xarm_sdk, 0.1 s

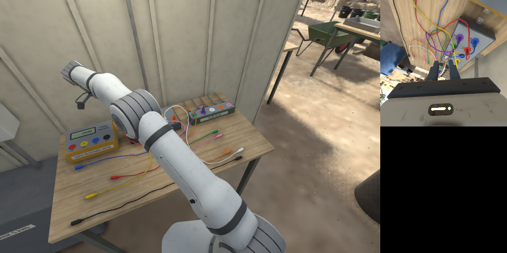R 608 377 232, 6 -52 -85, 74 60 -32, 24. Base. Camera 4 143 732, 69 -7 -72, -9 -100 0
arm.set_servo_cartesian([607.8, 377.4, 232.3, -159.6, 24.7, 137.8])
arm.set_gripper_position(184)
base.move(0.0, 0.0, 0.0)

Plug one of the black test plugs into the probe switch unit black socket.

arm.set_servo_cartesian([584.8, 328.1, 241.7, -150.1, 18.2, 151.8])
